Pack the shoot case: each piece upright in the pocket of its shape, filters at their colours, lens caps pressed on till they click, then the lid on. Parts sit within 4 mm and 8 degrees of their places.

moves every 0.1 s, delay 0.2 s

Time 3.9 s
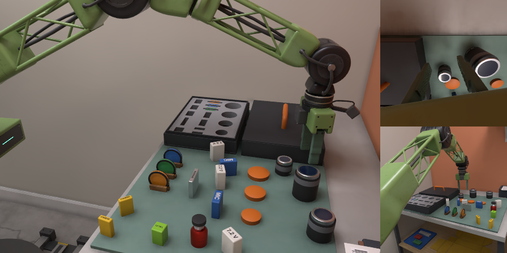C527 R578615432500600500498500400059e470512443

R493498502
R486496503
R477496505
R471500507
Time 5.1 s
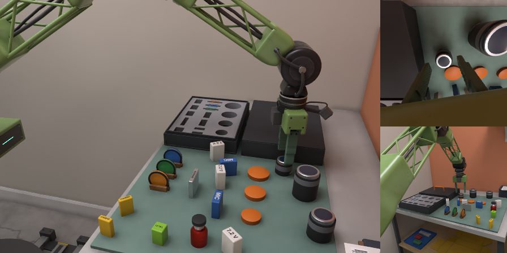C527 R565617435500600500498500400059e463499445

hold
hold
R500505500
R500510499
R501514499
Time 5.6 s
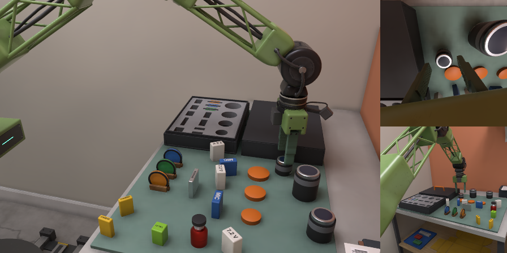C527 R565617435500600500498500400059e463500445

R500514500
R500513501
R500510500
hold
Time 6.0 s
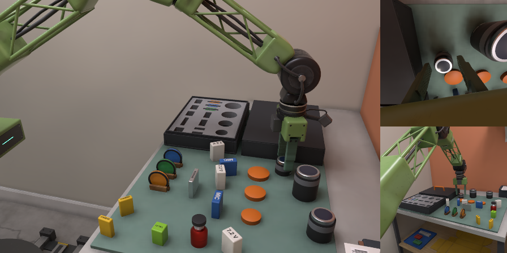C527 R565623435500600500498500400059e465503445

hold
R500500500500500500460
R500501500500500500460
R500500500500500500460
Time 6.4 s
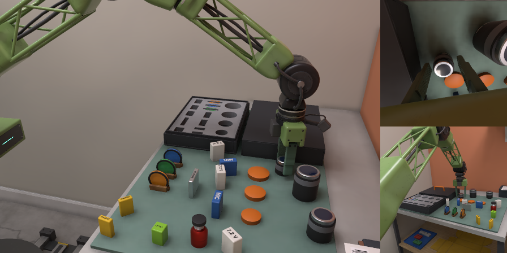C527 R565625435500600500498500400059e465503445

R500500500500500500460
R500500500500500500490
R500500500500500500490
R500499500500500500490
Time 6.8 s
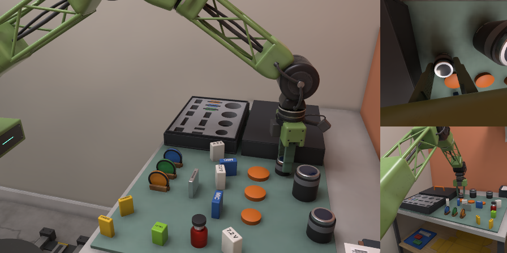C527 R565625435500600500498500400042e465503445

hold
hold
R500500500
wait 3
R500491501
R499480503
R494467509500499500500
R490461516500497500500
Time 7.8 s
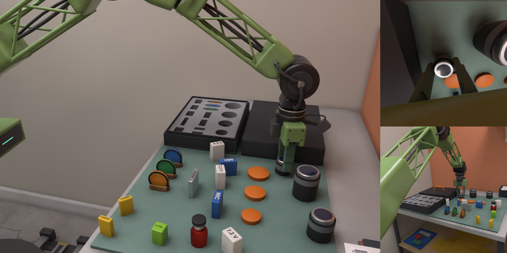C527 R565623436500600500498500400042e464501445

R483462527500496500500
R478470536500495500500
R474480542500494500500
R473488545500494501500
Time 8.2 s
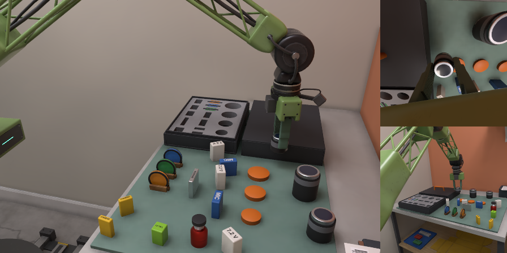C527 R559607444500600500503500400042e455488452

R472494546500494501500
R472498547500493500500
R471501547501493500500
R472504546501494501500
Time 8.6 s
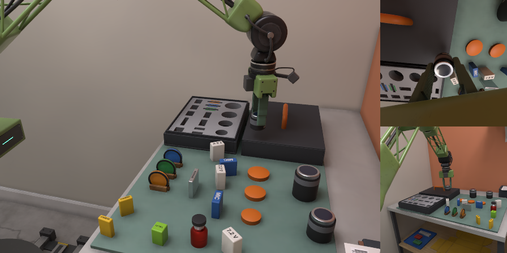C527 R547603464500600500512500401042e447478463

R474507542500494501500
R477510538500494500500
R483513527
R490515516500498500500
